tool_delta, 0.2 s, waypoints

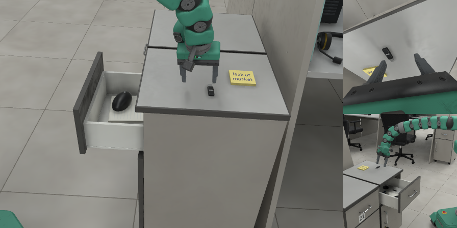R 103 527 859, 12 95 27, -99 9 13, 76. Camera 1263, 3 61 79, 100 -4 0

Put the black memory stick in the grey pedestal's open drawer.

R514472510500498499500
